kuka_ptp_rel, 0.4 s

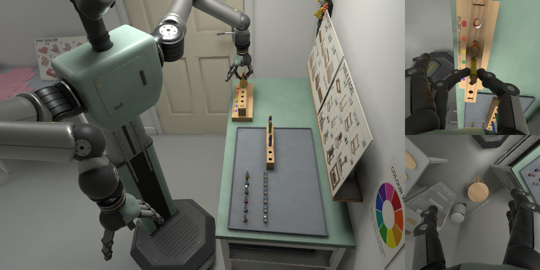R joints 138 43 -131 112 -73 29 61, 488 -273 424, 0 0 -100, 0 100 0, 126, tips 0 -75 145, 23 74 147, 0 74 147, -23 74 147. L joints 75 131 -113 97 -56 6 -86, 22 690 170, -2 -1 -100, 79 61 -3, 8, tips 0 16 144, 23 -78 145, 0 -10 146, -23 -84 143. Torso joints 930. Base. Camera 932 -333 1114, -57 43 -70, 69 71 -12

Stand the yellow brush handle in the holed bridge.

R: PTP_REL {A1 0.03, A2 0.07, A3 -0.03, A4 0.01, A5 -0.01, A6 -0.01, A7 -0.06}
L: PTP_REL {A1 2.30, A2 -2.52, A3 -5.99, A4 -2.47, A5 4.18, A6 -0.76, A7 0.01}
L: GRIP(0.0)
